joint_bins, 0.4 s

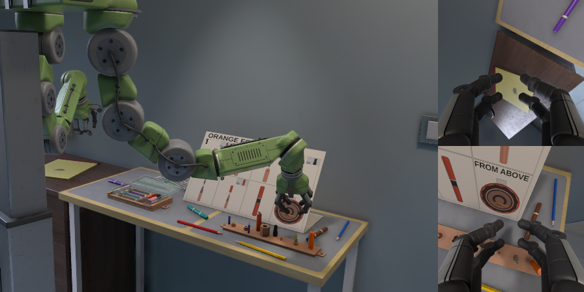R joints 38 8 31 64 60 -105 57, 567 -435 107, 49 20 -85, 48 -87 7, 22, tips 18 -19 147, 18 19 147, -18 19 147, -18 -20 147. L joints 43 -25 44 109 40 -117 31, 391 483 217, 42 38 -83, -69 -46 -56, 28, tips 18 22 146, 18 -22 146, -18 -22 146, -18 22 146. Torso joints 816. Base. Camera -533 -1155 598, 70 67 -23, 70 -72 4

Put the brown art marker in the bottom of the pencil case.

123 137 115 118 96 178 154 45 128 128 128 128 128 128 128 128 128 128 128 128 128 128 129 128 129 127 128 56 128 128 128 128 128 128 128 128 128 128 128 128 128 128 128 128
